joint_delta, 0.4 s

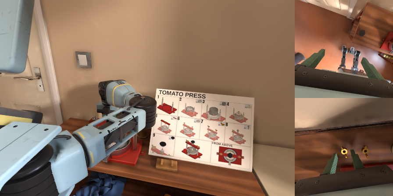R joints 127 36 -91 85 -88 91 -133, 596 -209 39, 0 1 -100, 4 -100 -1, 40. L joints 165 40 -79 102 131 -115 75, 388 191 350, 0 0 -100, 0 -100 0, 110. Torso joints 275. Base. Camera -105 -489 484, 93 10 -36, 12 -99 4

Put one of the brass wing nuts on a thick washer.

R484500480499490469498500 L498501499502499501500500 T501
